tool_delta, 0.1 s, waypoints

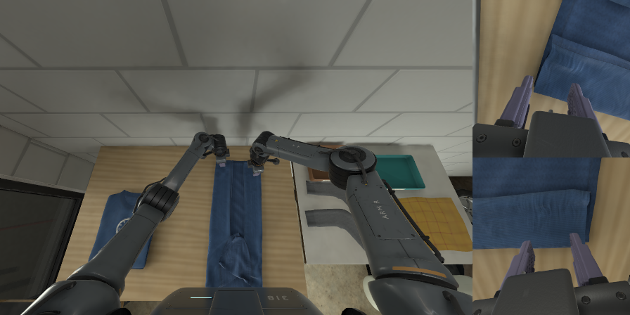R 101 845 263, 0 100 0, -13 0 99, 50. L -80 860 319, 0 100 0, 13 0 -99, 49. Base. Head 0 69. Camera 924, 0 93 36, 100 0 0

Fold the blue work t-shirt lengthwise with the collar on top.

R497549530500500518500 L501497517500500518500 B500500500 E499498
